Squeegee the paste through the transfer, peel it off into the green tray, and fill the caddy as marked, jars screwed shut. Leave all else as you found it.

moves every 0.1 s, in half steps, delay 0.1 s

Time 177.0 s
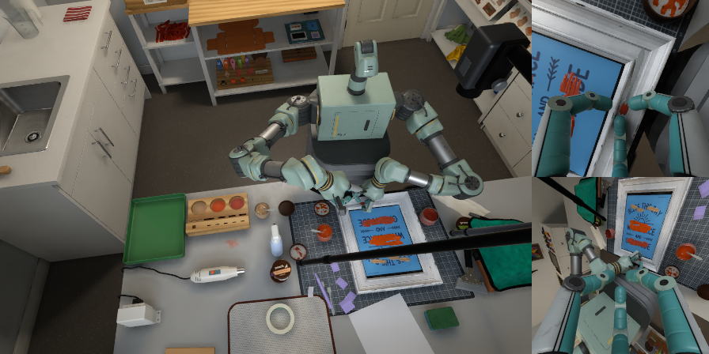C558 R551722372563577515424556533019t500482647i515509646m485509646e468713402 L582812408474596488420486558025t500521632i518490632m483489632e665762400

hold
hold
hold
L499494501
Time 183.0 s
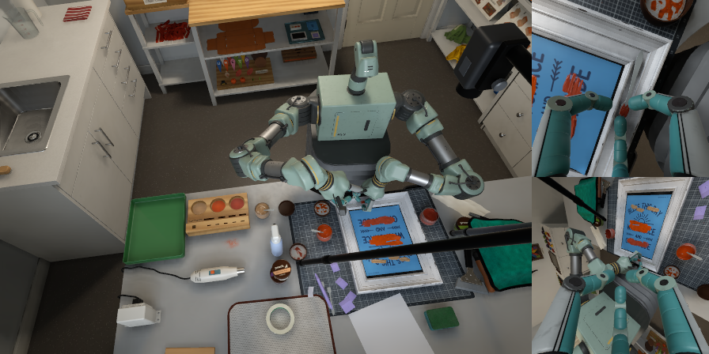C558 R551722372563577515424556533019t500482647i515509646m485509646e468713402 L582811408474596488420486559026t500521633i518490632m482489633e665762400

Lm503503499
hold
hold
L496490499500502500500
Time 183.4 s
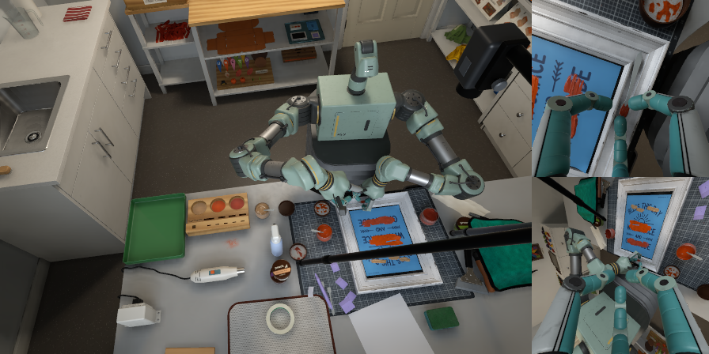C558 R551722372563577515424556533019t500482647i515509646m485509646e468713402 L582810408474596488421486559026t500521633i518490632m482489633e665761400

L494484497m504503498
L494486497500504500500
hold
hold
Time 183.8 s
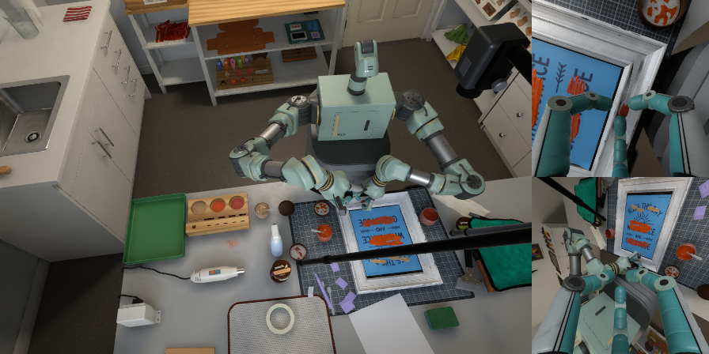C558 R551722372563577515424556533019t500482647i515509646m485509646e468713402 L581808408474596489421486560025t500521633i518490632m482489633e664760399

hold
L496492502
L493486502
L493486502
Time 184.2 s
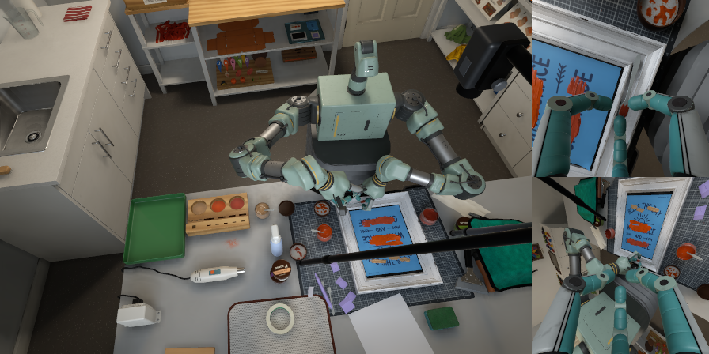C558 R552722372562577515424556533019t500482647i515509646m485509646e468713402 L581807408474596489422486560025t500521633i518490632m483489632e664759399

hold
hold
hold
L497498494499508501500
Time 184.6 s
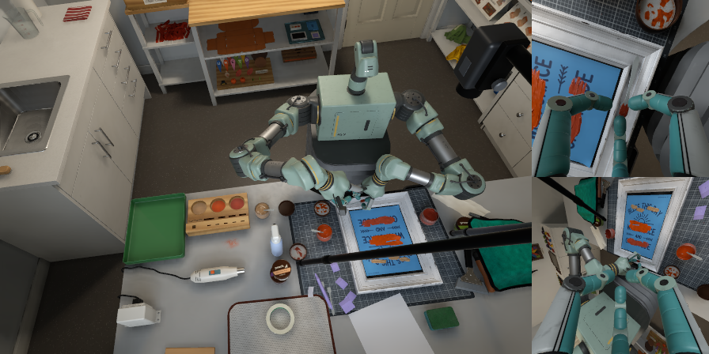C558 R551722372563577515424556533019t500482647i515509646m485509646e468713402 L581806408474596489422486560025t500521633i518490632m483489632e664758398

L495496490499516501500
L497496489m502504499
L496498496500508500500
Lm502504500
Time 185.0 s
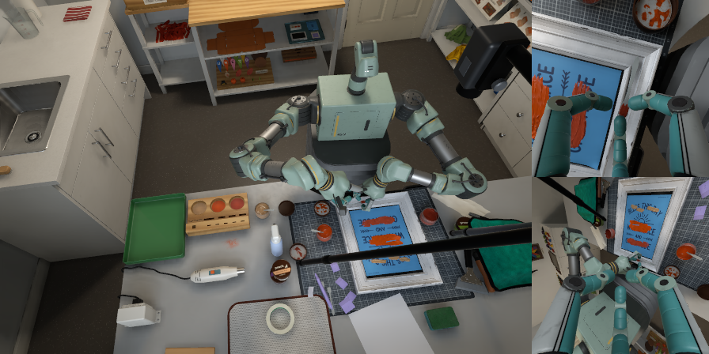C558 R552722372562577515424556533019t500482647i515509646m485509646e468713402 L581806406472596490426485566025t500521633i518490632m482490632e665758399

L496500502m502503500
hold
hold
L496498496500506500500
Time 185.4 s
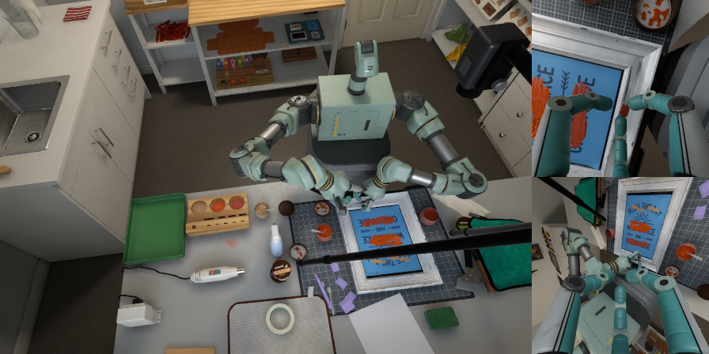C558 R552722372562577515424556533019t500482647i515509646m485509646e468713402 L581806406472596491427485566026t500521633i518490632m481490633e665757399

L495500490500512500500
L495500487500518500500
L495500487500518500500m504503498
L495500493499514501500
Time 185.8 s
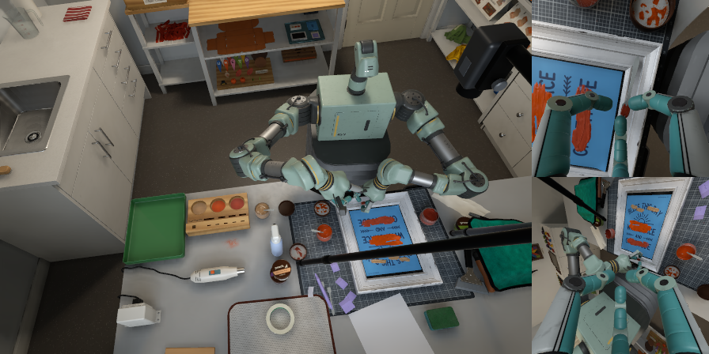C558 R552722372562577515424556533019t500482647i515509646m485509646e468713402 L581806404472596493432485572026t500521633i518490632m481490633e666757399

hold
hold
L496498502500500500500
hold
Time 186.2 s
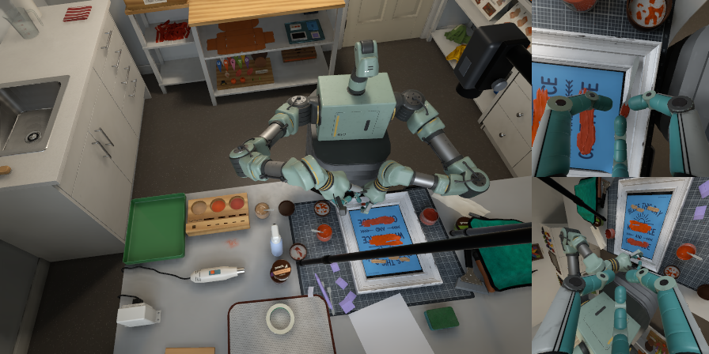C558 R552722372562577515424556533019t500482647i515509646m485509646e468713402 L581806404471596494435485575025t500521633i518490632m482490633e666756399

hold
L496504496500508500500
L495506490500516500500e500506503
L495510487500522500500e502508504
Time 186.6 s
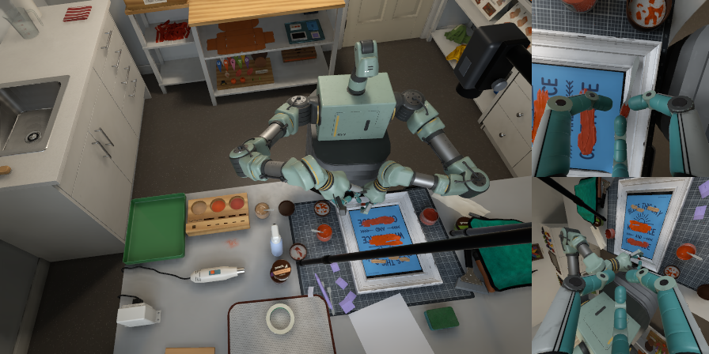C558 R552722372562577515424556533019t500482647i515509646m485509646e468713402 L580806403471596495437485576025t500521633i518490632m482490633e666756399

L494508486500520500500
L494506492500514500500
hold
L496500502
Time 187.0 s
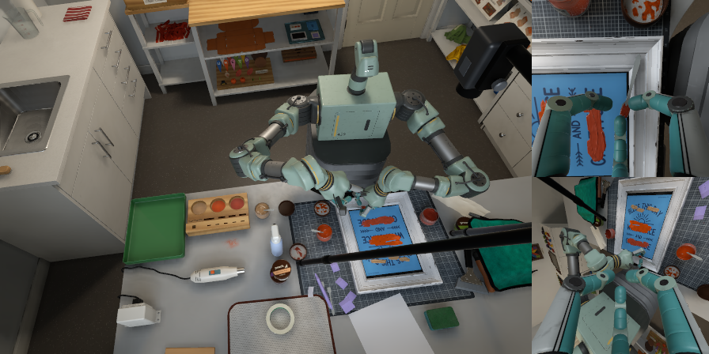C558 R552723372562577515424556533019t500482647i515509646m485509646e468713402 L580808401471596498445485583025t500521633i518490632m482490633e667757399

hold
hold
L497508500500510500500
L497514500500518500500
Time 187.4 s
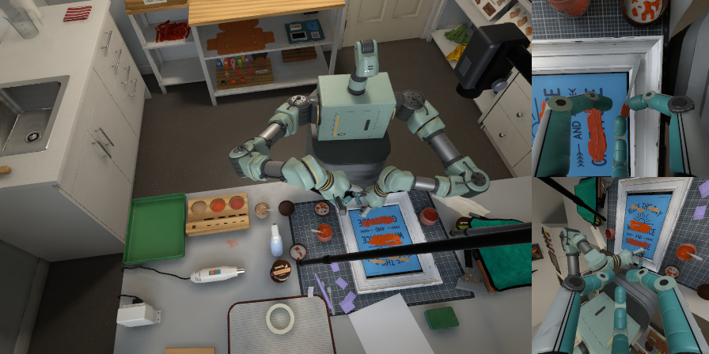C558 R552722372562577515424556533019t500482647i515509646m485509646e468713402 L580808401471596498446486583025t500521633i518490632m482489633e667757399

L497522500500524500500
L499522501500524500500
L504518501500520500500
L511510499501516499500m501501499
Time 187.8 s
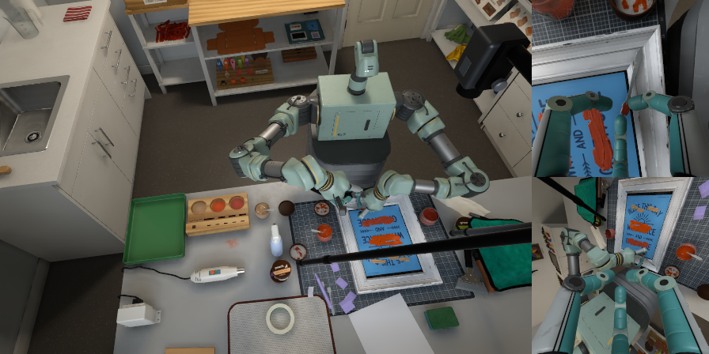C558 R551723372563577515424556533019t500482647i515509646m485509646e468713402 L580812400471596502458486590024t500521633i518490632m484492632e667757400

L515498498500508492500m498498501
L510486498498504485500m500499501
L494474503497496473500t500496498i496503498m505502498
L479468508499490469500t500498500i498501500m501500500
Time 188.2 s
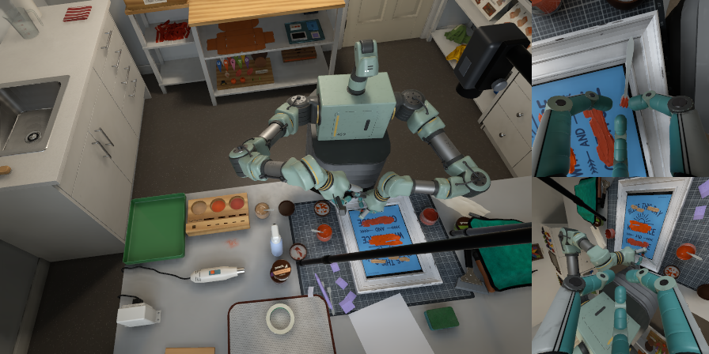C558 R551722372563577515424556533019t500482647i515509646m485509646e468713402 L582811400477597503462488592023t500521633i518490632m484491632e667755399

L462474515500478476500t500495498i494504497m506503497
L450482519504466487500t500500501i500500501m498498501
L443490524506456497500
L442492525506454500500m496498502
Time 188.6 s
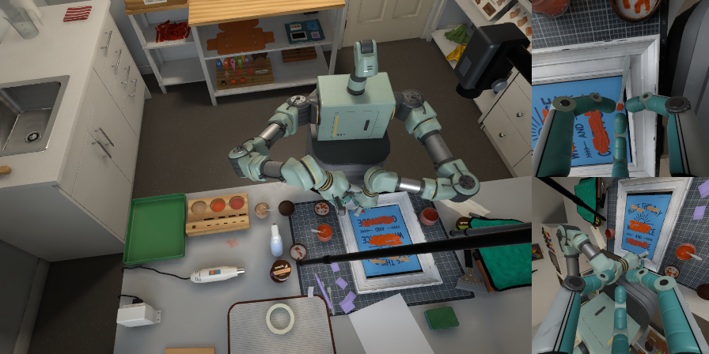C558 R551723372563577515424556533019t500482647i515509646m485509646e468713402 L576808402490599502447493585016t500517632i514492631m487492631e653749392

L443492527504456501500
L446492524504460501500
L463494517503472500500
L481496509503484500500
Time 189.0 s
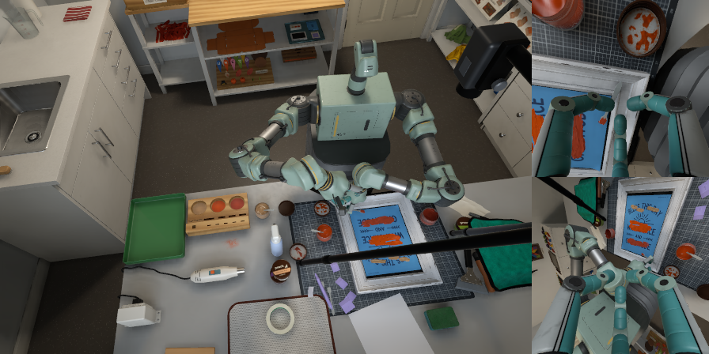C558 R551723372563577515424556533019t500482647i515509646m485509646e468713402 L565807406489599502427490567020t500518633i515491632m484491632e641753389

L494496503500494500500
hold
hold
hold
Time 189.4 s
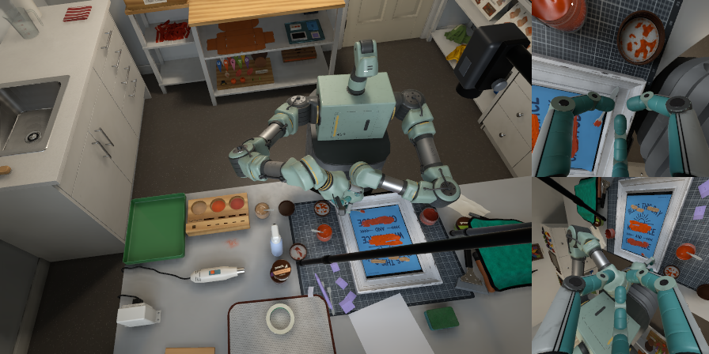C558 R551723372563577515424556533019t500482647i515509646m485509646e468713402 L564806407489599502424490564020t500518633i515491632m484491632e637753389

hold
L500514500500496500500
L498530496500494500500e502532507
L497540494500492500500
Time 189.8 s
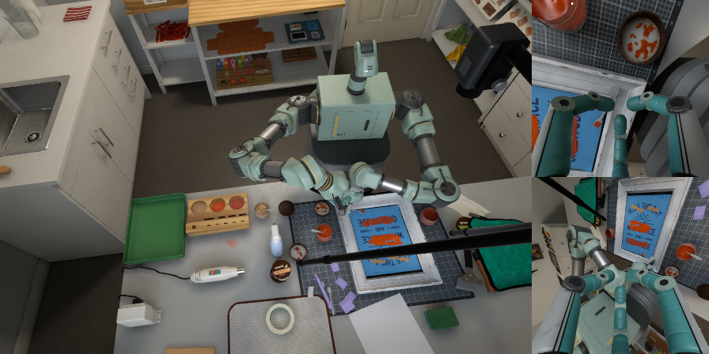C558 R551722372563577515424556533019t500482647i515509646m485509646e468713402 L563808406489599502423490563020t500518633i515491632m484491632e637754389

L497534494
L499526499
L500518500
L500510503
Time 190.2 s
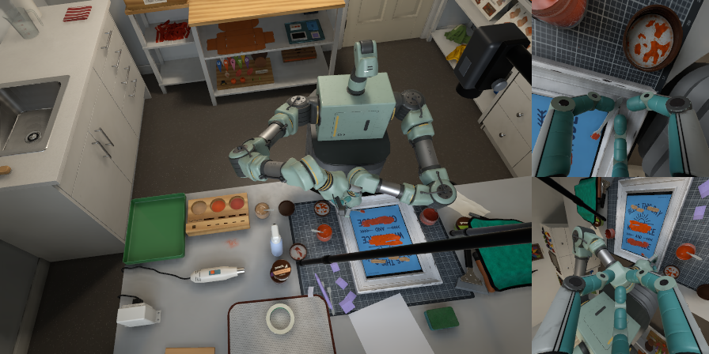C558 R551723372563577515424556533019t500482647i515509646m485509646e468713402 L563814405489599502421491561020t500518633i515491632m484491632e637759390

L501504501
hold
Lt500495500i497502501m503502501
Lt500494500i496502501m504502501
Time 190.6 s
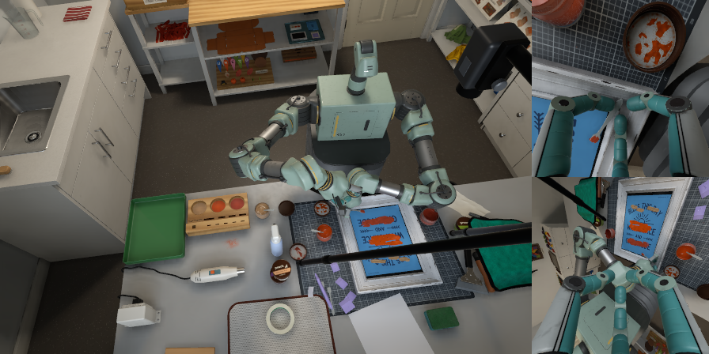C558 R551722372563577515424556533019t500482647i515509646m485509646e468713402 L563815405489599502421490561020t500518633i515491632m484491632e637760390

L500500500i496502500
Lt500495500i495503500m504502501
Lt500496500i495503500m504501501
Lt500500499i500500499m505501500
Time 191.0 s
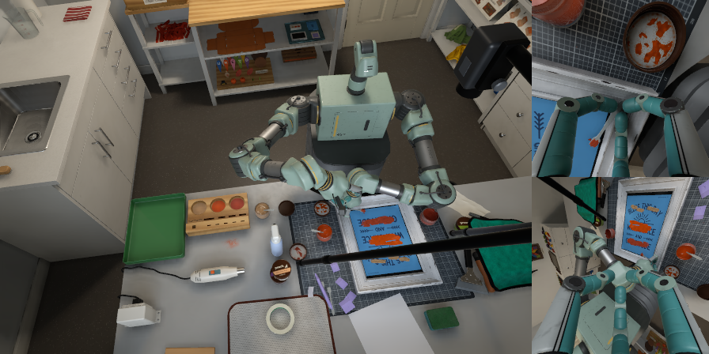C558 R551722372563577515424556533019t500482647i515509646m485509646e468713402 L563815405489599502421491561009t500512634i511493634m488495632e637760390

Lt500501499m505501500
Lt500497498i497502498m502499499
Lt500495498i493504497m504500498
Lt500494497i492504496m504500497
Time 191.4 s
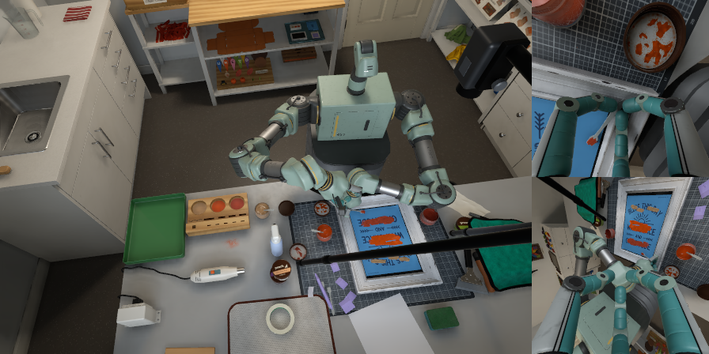C558 R551723372563577515424556533019t500482647i515509646m485509646e468713402 L563815405489599501421491561008t500512633i512494633m490496632e637760390

hold
hold
hold
hold
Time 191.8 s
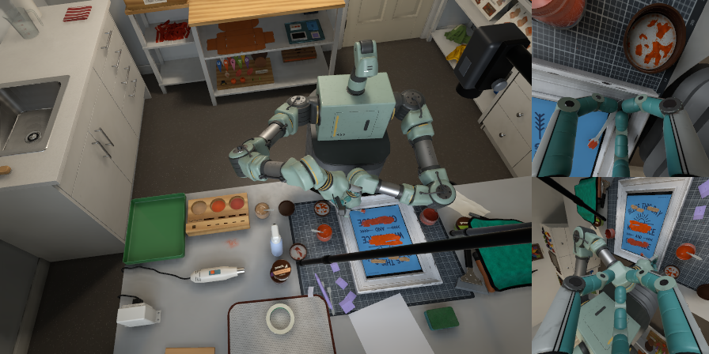C558 R551723372563577515424556533019t500482647i515509646m485509646e468713402 L563815405489599501421491561007t500511633i511494633m490496632e637760390

hold
L501500501
hold
hold
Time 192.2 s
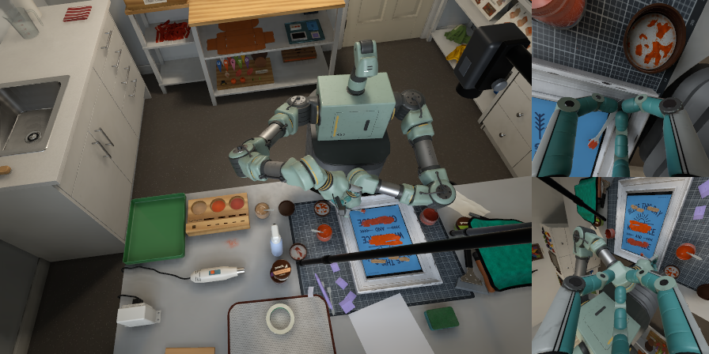C558 R551723372563577515424556533019t500482647i515509646m485509646e468713402 L562815405489599501421491561007t500511633i511494633m490496632e637760390

R513528504 L501488501
R524558503 L501474501
R531584504 L501452501
R531580504 L503434500501498501500
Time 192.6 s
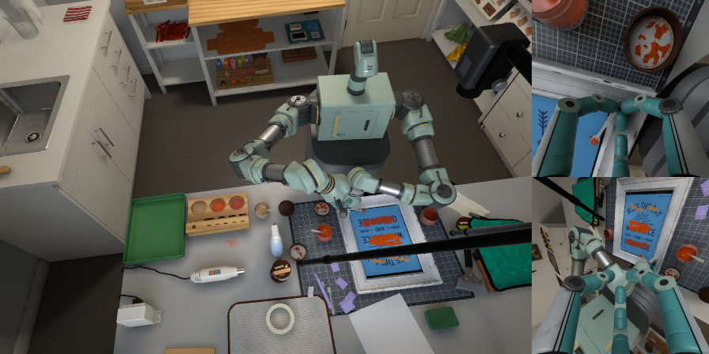C558 R554729372563577515424556533019t500482647i515509646m485509646e468716401 L563813405489599501421491561006t500510633i511493633m490496632e637759390

R522554506 L505424494500488503500
L509426490503474506500
R504502504 L513438485505444513500
L516450482509416517500e540526512
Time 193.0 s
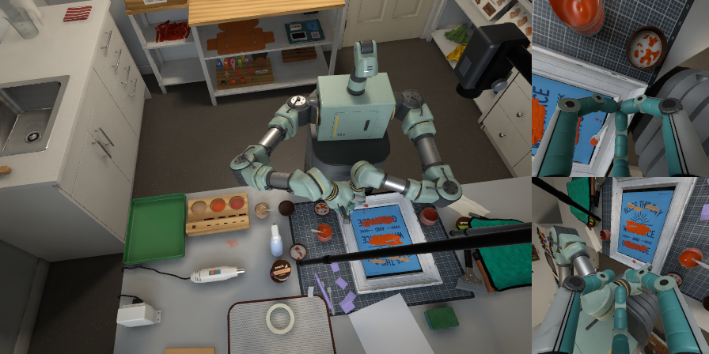C558 R557738373563577515424556533019t500482647i515509646m485509646e468723400 L563800403487599501416488553006t500510632i511493633m490496632e638752389

L516458479514400521500e546544518
L516460477517394523500e543550521
L517460475521396524500e541550524
L520460475525396526500
